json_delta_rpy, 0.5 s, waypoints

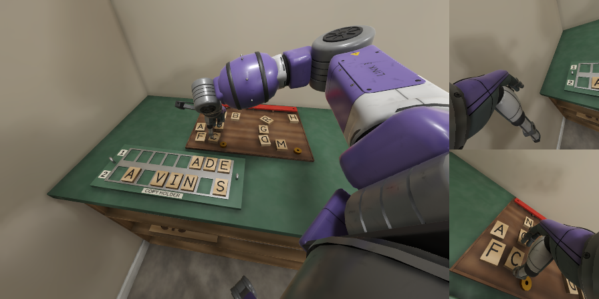R 538 -321 61, 0 1 -100, 61 -79 0, 58, tips 15 10 125, 24 83 125, 7 84 125, -10 40 66. L 525 251 247, 0 0 -100, -100 0 0, 96, tips 15 12 123, 21 -106 124, 4 -106 125, -13 -107 122. Base. Head -40 47. Camera 152 -51 447, 52 -44 -73, -64 -76 0

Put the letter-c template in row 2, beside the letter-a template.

{"right": {"position": {"x": 1.1, "y": -0.6, "z": -11.0}, "rotation": {"roll": 0.0, "pitch": -0.1, "yaw": -0.6}, "grip": 0.60, "thumb": {"thumb_x": 0.1, "thumb_y": -0.1, "thumb_z": 0.0}, "index": {"index_x": 0.1, "index_y": 0.3, "index_z": 0.0}, "middle": {"middle_x": 0.0, "middle_y": -0.6, "middle_z": 0.0}, "ring": {"ring_x": 0.0, "ring_y": 0.0, "ring_z": -0.1}}, "base": {"forward": 0.1, "left": 0.1, "turn_left": 0.0}}
